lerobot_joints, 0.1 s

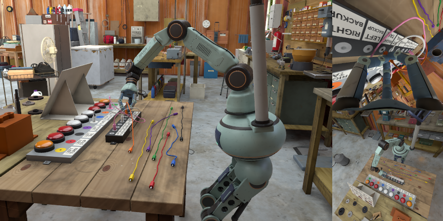R joints 19 42 85 47 69 -135, 531 -20 69, 3 67 -74, 1 74 67, 0, tips 0 -4 142, 10 2 145, -10 2 144. Torso joints 266. Base. Camera 200 1369 464, 9 -96 -27, -100 -9 1
{"j1.pos": 19.0, "j2.pos": 42.0, "j3.pos": 84.8, "j4.pos": 46.6, "j5.pos": 68.5, "j6.pos": -135.0, "grip.pos": 0, "thumb_x.pos": 0.0, "thumb_y.pos": -3.7, "thumb_z.pos": 141.5, "index_x.pos": 10.5, "index_y.pos": 2.0, "index_z.pos": 144.6, "middle_x.pos": -9.7, "middle_y.pos": 2.3, "middle_z.pos": 144.3, "t1.pos": 266.0, "forward.pos": 0.0, "left.pos": 0.0, "turn_left.pos": 0.0}

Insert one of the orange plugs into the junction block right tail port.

{"j1.pos": 19.0, "j2.pos": 42.4, "j3.pos": 84.8, "j4.pos": 46.7, "j5.pos": 68.3, "j6.pos": -135.3, "grip.pos": 20, "thumb_x.pos": 0.0, "thumb_y.pos": 14.5, "thumb_z.pos": 128.1, "index_x.pos": -22.0, "index_y.pos": -12.3, "index_z.pos": 117.0, "middle_x.pos": 22.3, "middle_y.pos": -13.0, "middle_z.pos": 116.2, "t1.pos": 266.0, "forward.pos": 0.0, "left.pos": 0.0, "turn_left.pos": 0.0}
